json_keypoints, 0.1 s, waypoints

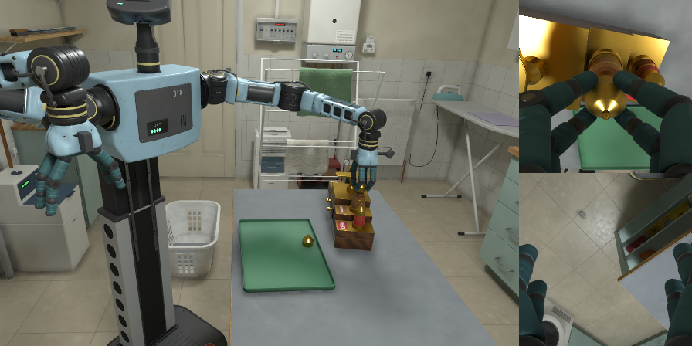R 327 -372 393, 0 0 -100, 0 100 0, 112, tips 19 -66 131, 19 66 131, -19 66 131, -19 -66 131. L 564 418 191, 0 0 -100, 66 -75 0, 12, tips 19 14 130, 19 -14 130, -19 -15 130, -19 15 131. Base. Camera 936 -655 707, -54 74 -41, 80 60 4
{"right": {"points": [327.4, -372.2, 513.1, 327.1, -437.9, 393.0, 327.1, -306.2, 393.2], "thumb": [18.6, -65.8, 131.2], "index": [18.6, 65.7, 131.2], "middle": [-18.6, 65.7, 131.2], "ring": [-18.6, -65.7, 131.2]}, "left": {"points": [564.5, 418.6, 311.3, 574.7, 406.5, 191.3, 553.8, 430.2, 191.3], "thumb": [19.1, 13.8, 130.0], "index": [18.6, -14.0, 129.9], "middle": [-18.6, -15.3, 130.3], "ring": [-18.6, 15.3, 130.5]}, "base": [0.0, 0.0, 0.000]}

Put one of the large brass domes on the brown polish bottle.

{"right": {"points": [327.0, -372.0, 513.1, 326.8, -437.7, 393.0, 326.8, -306.0, 393.2]}, "left": {"points": [565.1, 418.1, 303.6, 571.7, 410.2, 183.6, 558.2, 425.6, 183.6], "thumb": [18.5, 6.9, 127.9], "index": [18.6, -2.6, 125.0], "middle": [-18.6, -2.8, 125.0], "ring": [-18.6, 2.2, 125.0]}, "base": [0.0, -0.1, 0.000]}
